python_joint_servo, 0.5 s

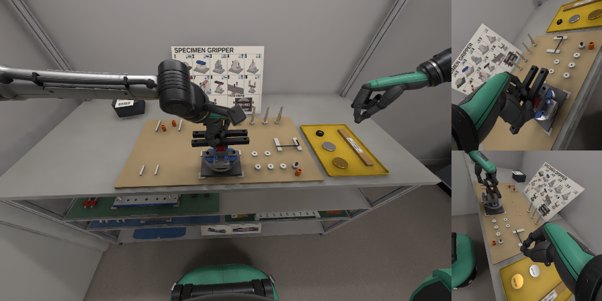R joints 126 79 -113 80 133 -80 -39, 475 -398 204, -24 24 -94, 71 70 0, 0, tips 9 46 124, 21 48 123, 6 44 68, -10 41 60, -22 41 54. L joints 114 38 -102 119 68 -60 58, 463 -3 148, 0 1 -100, -85 53 0, 5, tips 19 -32 106, 18 -61 108, 7 -44 64, -10 -43 57, -22 -41 51. Torso joints 228. Base. Head -3 40. Camera 146 -4 456, 67 -4 -74, -5 -100 1
right.servo_j([2.195, 1.379, -1.973, 1.405, 2.322, -1.388, -0.688])
right.gripper.move(0.000)
right.move_thumb(0.009, 0.046, 0.124)
right.move_index(0.021, 0.048, 0.123)
right.move_middle(0.006, 0.044, 0.068)
right.move_ring(-0.010, 0.041, 0.060)
right.move_little(-0.022, 0.041, 0.054)
left.servo_j([1.990, 0.657, -1.787, 2.077, 1.193, -1.039, 1.016])
left.gripper.move(0.005)
left.move_thumb(0.019, -0.032, 0.106)
left.move_index(0.018, -0.061, 0.108)
left.move_middle(0.007, -0.044, 0.064)
left.move_ring(-0.010, -0.043, 0.057)
left.move_little(-0.022, -0.041, 0.051)
torso.move(0.228)
base.move(0.000, 0.000, 0.000)
head.move(-0.052, 0.696)

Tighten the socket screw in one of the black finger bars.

right.servo_j([2.197, 1.379, -1.973, 1.406, 2.321, -1.388, -0.686])
right.move_thumb(0.011, 0.046, 0.123)
right.move_index(0.021, 0.047, 0.123)
right.move_middle(0.006, 0.044, 0.067)
right.move_little(-0.021, 0.041, 0.054)
left.servo_j([2.024, 0.401, -1.791, 2.009, 1.161, -1.538, 1.861])
left.move_thumb(0.018, -0.033, 0.106)
left.move_middle(0.007, -0.044, 0.070)
left.move_ring(-0.010, -0.040, 0.062)
left.move_little(-0.021, -0.040, 0.056)
